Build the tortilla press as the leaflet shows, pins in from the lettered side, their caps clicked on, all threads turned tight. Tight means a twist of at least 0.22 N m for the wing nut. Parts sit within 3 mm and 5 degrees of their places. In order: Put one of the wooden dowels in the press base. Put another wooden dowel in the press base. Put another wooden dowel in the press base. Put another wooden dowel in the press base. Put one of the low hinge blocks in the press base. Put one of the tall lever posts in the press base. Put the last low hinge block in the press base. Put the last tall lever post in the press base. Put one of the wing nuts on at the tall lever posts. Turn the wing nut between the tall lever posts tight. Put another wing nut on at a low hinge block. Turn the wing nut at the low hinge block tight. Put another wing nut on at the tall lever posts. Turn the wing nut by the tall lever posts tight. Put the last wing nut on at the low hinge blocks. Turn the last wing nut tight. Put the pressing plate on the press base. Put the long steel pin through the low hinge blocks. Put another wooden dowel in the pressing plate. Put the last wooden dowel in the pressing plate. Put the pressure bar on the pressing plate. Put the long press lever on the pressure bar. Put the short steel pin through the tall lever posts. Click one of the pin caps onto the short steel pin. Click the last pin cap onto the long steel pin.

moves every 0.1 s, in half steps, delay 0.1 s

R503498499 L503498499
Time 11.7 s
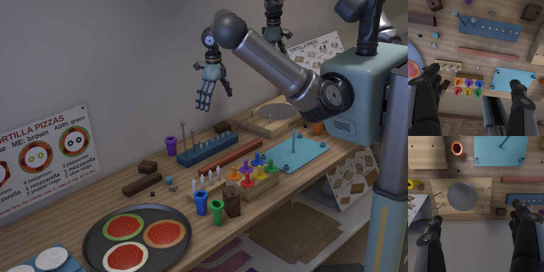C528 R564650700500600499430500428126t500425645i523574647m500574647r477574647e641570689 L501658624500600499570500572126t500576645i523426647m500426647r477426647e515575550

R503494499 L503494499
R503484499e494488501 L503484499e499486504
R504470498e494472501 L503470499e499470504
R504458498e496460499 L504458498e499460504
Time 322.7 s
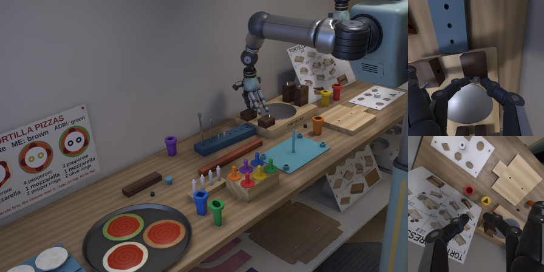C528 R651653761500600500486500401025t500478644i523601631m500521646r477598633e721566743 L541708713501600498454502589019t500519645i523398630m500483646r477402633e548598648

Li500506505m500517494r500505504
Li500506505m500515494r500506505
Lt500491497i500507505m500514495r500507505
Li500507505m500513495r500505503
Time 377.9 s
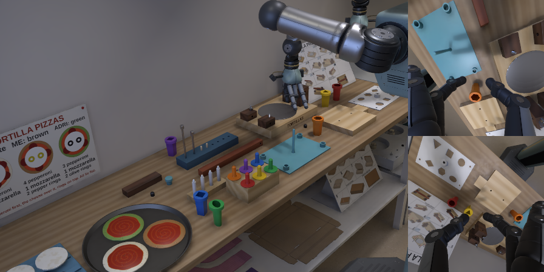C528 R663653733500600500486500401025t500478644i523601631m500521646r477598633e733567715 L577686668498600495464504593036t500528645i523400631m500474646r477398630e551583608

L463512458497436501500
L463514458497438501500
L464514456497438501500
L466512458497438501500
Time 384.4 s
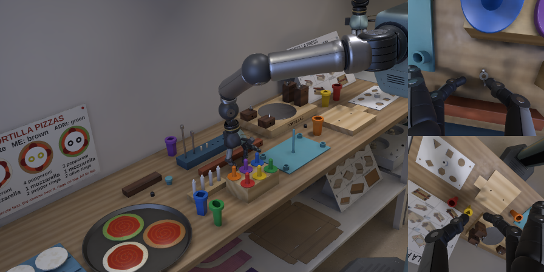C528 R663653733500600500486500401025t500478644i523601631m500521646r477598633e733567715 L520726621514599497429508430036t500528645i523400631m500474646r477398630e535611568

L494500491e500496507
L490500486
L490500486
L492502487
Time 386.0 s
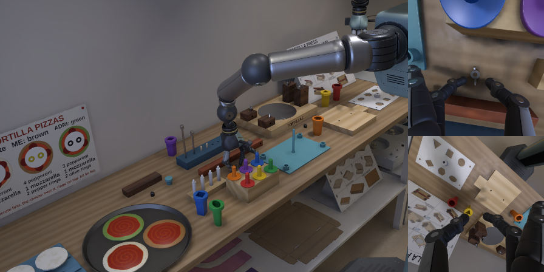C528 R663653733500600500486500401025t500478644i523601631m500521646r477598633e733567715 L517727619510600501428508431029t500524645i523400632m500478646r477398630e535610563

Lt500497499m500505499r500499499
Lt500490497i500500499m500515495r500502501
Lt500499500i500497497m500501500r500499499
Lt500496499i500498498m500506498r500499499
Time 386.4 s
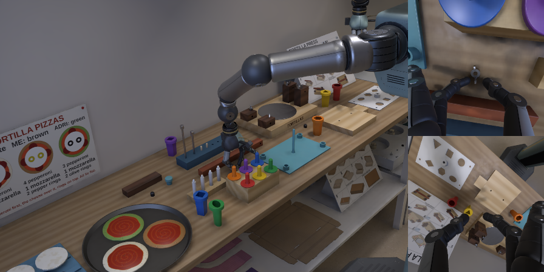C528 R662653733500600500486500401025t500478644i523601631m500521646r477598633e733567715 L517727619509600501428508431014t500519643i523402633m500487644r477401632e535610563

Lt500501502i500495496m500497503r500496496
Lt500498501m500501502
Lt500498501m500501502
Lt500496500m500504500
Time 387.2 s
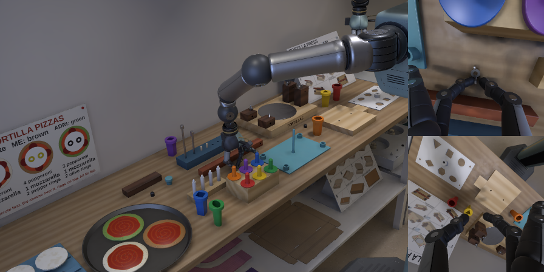C528 R663653733500600500486500401025t500478644i523601631m500521646r477598633e733567715 L517727619509600501428508431005t500514645i523399630m500491647r477402633e535610563

Lt500496500m500504500
Lt500499500m500502499
Lt500495498i500501500m500510495r500497497
Lt500490495i500503503m500518490r500501500
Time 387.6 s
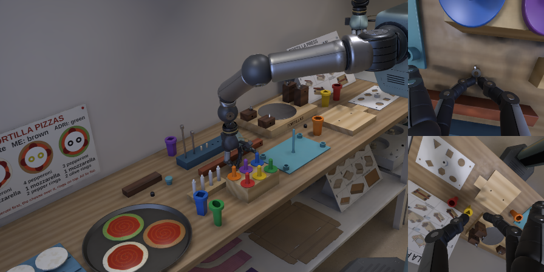C528 R663653733500600500486500401025t500478644i523601631m500521646r477598633e733567715 L517727619509600502428508431000t500511645i523399631m500494647r477402633e535610563

Lt500487493i500506505m500521488r500503503
Li500506505r500504503
L501494498t500487494i500507505m500520489r500504503
L501486498i500506504r500504503
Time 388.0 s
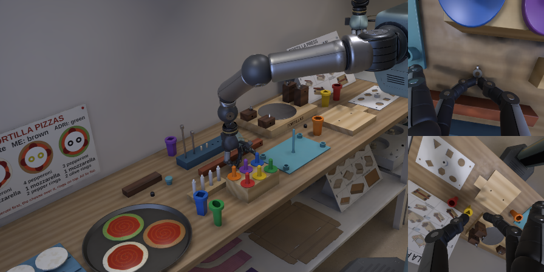C528 R663653733500600500486500401025t500478644i523601631m500521646r477598633e733567715 L517727619509600501428508431000t500510644i523405636m500495646r477407637e535610563

L503478499r500504503
L503472499i500505503
L501472498i500506503
L501480498
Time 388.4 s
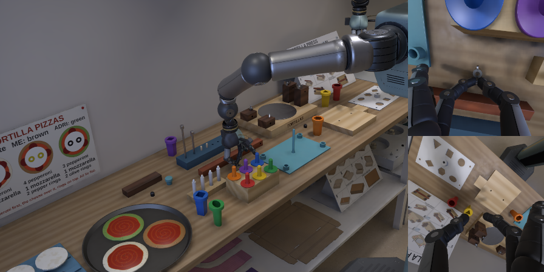C528 R663653733500600500486500401025t500478644i523601631m500521646r477598633e733567715 L517722619509600502428508431000t500510644i523412640m500495646r477411640e534607561

L502490497i500505503
L501494498i500505503
hold
hold
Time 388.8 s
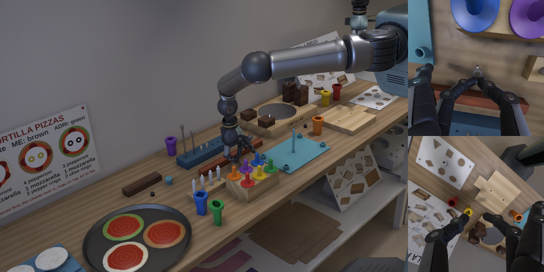C528 R663653733500600500486500401025t500478644i523601631m500521646r477598633e733567715 L516720619509600502428508431000t500510644i523418644m500495646r477411640e534607560

hold
L509480508500502500500
L518462524500506500500
L531456550500514500500
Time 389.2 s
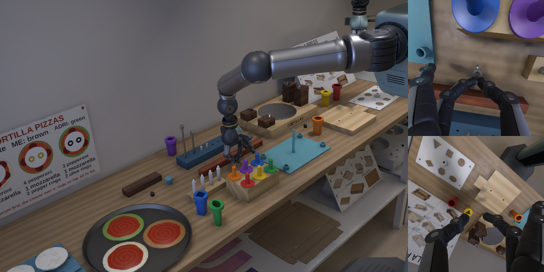C528 R662653733500600500486500401025t500478644i523601631m500521646r477598633e733567715 L518716621509600501427508432000t500510644i523420645m500495646r477411640e534605561

L544462571500522500500
L550466582500528500500e504482575
L551470585500528500500e510482582
L551472585500528500500e513488584
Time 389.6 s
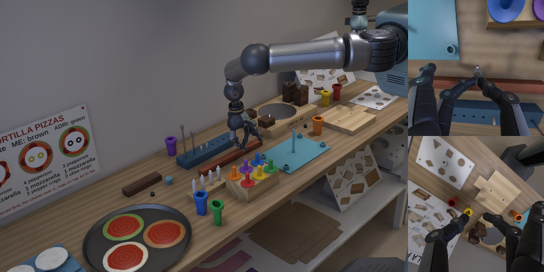C528 R663653733500600500486500401025t500478644i523601631m500521646r477598633e733567715 L528709638509600500415508447000t500510644i523420645m500495646r477411640e535601575

L550474582500528500500e518490584
L552474584500528500500e524486589
L551472585500528500500e530488591
L551474585500528500500
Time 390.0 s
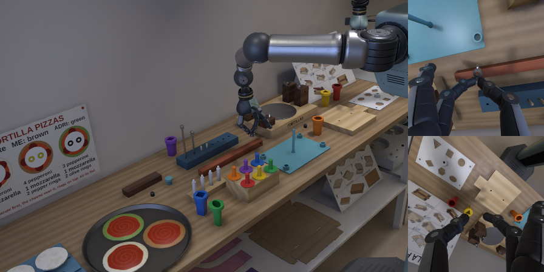C528 R663653733500600500486500401025t500478644i523601631m500521646r477598633e733567715 L539704657509600497406508466000t500510644i523420645m500495646r477411640e540598593

L552478584500528500500
L550478582502528501500
L549478584502528501500
L550478582500528500500
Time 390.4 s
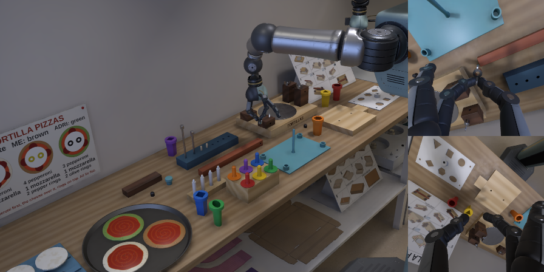C528 R663653734500600500486500401025t500478644i523601631m500521646r477598633e733567715 L548700674509600496402508485000t500510644i523420645m500495646r477411640e550597611

L550480582500526500500
L549486581502522501500
L544494574502518501500
L531504547
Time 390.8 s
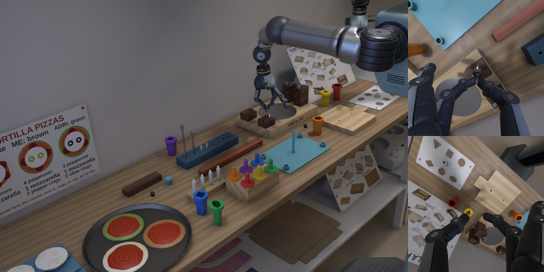C528 R663653734500600500486500401025t500478644i523601631m500521646r477598633e733567715 L560697694508600494400508504000t500510644i523420645m500495646r477411640e567598628

L514512522
L503512502
L501508496
hold
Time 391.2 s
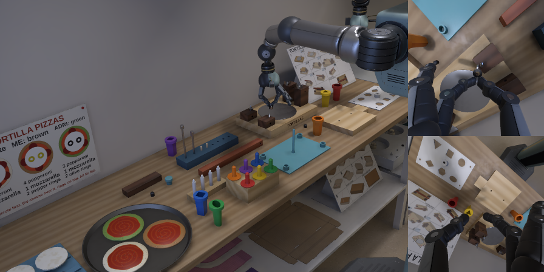C528 R663653734500600500486500401025t500478644i523601631m500521646r477598633e733567715 L562699698507600494400508505000t500510644i523420645m500495646r477411640e572601632

L501500496
hold
hold
hold
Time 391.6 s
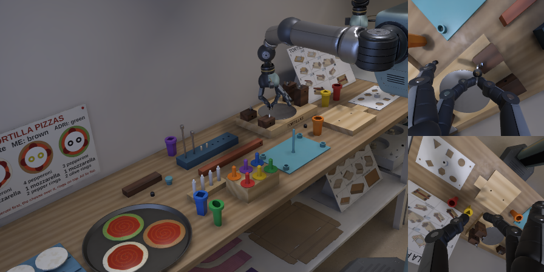C528 R663653734500600500486500401025t500478644i523601631m500521646r477598633e733567715 L562699698507600495400508505000t500510644i523420645m500495646r477411640e572601632

hold
hold
hold
L500498493
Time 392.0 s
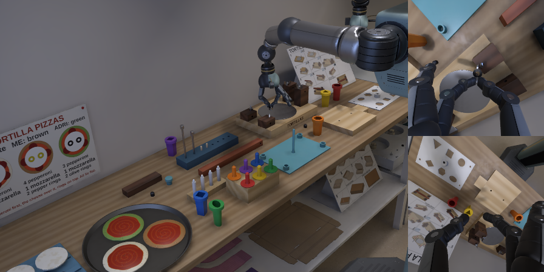C528 R663653733500600500486500401025t500478644i523601631m500521646r477598633e733567715 L562700698507600495400508505000t500510644i523420645m500495646r477411640e572601632

L500498490
hold
hold
hold
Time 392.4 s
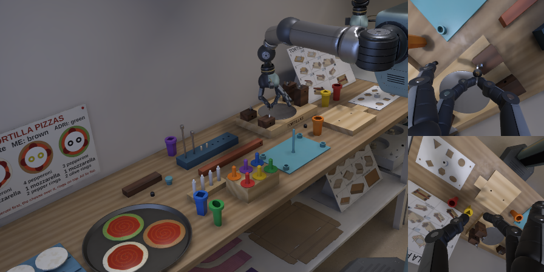C528 R663653733500600500486500401025t500478644i523601631m500521646r477598633e733567715 L562700697507600495400508505000t500510644i523420645m500495646r477411640e571601631

hold
L499504494
L496510492
L494512491498502499500
L492510490
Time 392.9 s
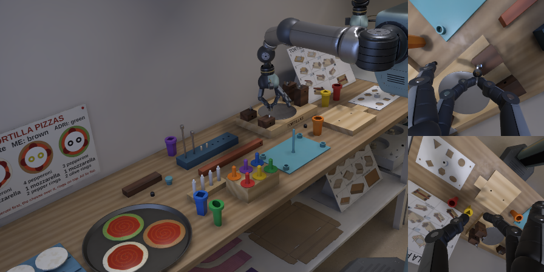C528 R663653734500600500486500401025t500478644i523601631m500521646r477598633e733567715 L561701697508600494400508505000t500510644i523420645m500495646r477411640e572602632

L496508492500500500500
L497504493
L500502493
L500500493
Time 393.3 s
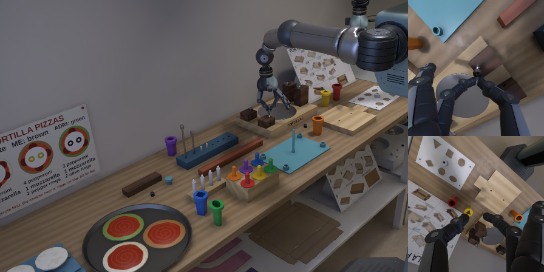C528 R663653734500600500486500401025t500478644i523601631m500521646r477598633e733567715 L560703696508600494400508505000t500510644i523420645m500495646r477411640e572604632

hold
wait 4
L501500496
L501502498
hold
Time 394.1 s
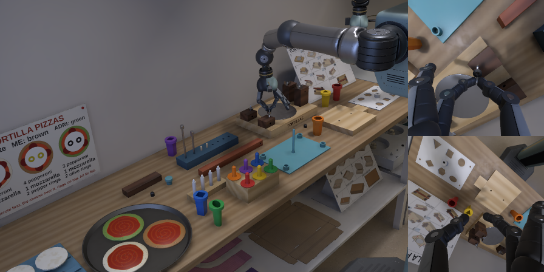C528 R663653733500600500486500401025t500478644i523601631m500521646r477598633e733567715 L560704696508600494400508505000t500510644i523420645m500495646r477411640e572604632

L502502497
L501502496
L502504494
L502504494
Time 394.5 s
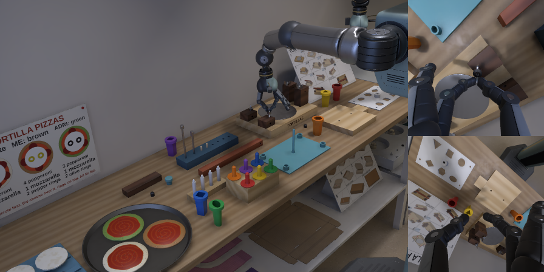C528 R663653734500600500486500401025t500478644i523601631m500521646r477598633e733567715 L560704697508599494400508505000t500510644i523420645m500495646r477411640e573605632

L501504496
hold
hold
L500498493
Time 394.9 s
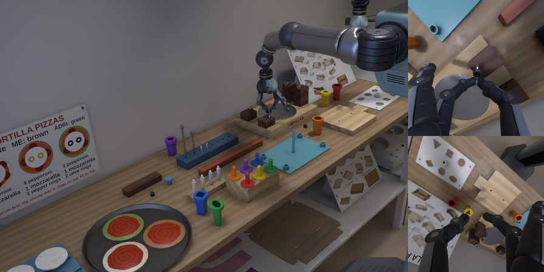C528 R663653734500600500486500401025t500478644i523601631m500521646r477598633e733567715 L560705697508599494400508505000t500510644i523420645m500495646r477411640e573606633

hold
hold
hold
L501502496
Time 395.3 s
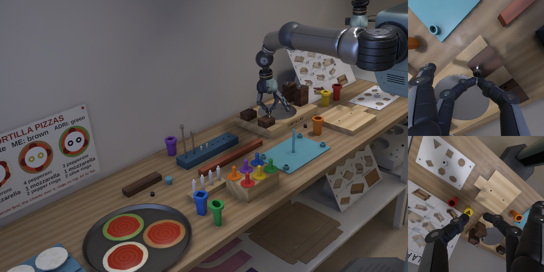C528 R663653733500600500486500401025t500478644i523601631m500521646r477598633e733567715 L560705696508600494400508505000t500510644i523420645m500495646r477411640e573605632

L501504496
L502506494
L502506494
hold
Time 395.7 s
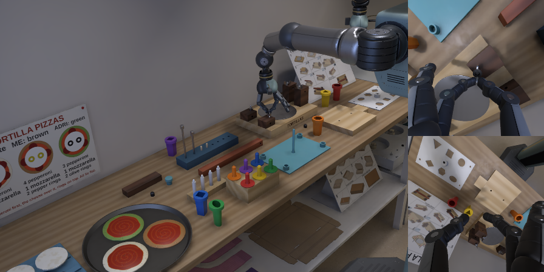C528 R663653734500600500486500401025t500478644i523601631m500521646r477598633e733567715 L560707696508600494400508505000t500510644i523420645m500495646r477411640e573607633

hold
Lt500490496m500515493
Lt500497499m500505498
Lt500501500m500499500
hold
Lt500501500
Lm500499500
Lt500503500m500497500
Lt500508500i500493496m500490500r500495497
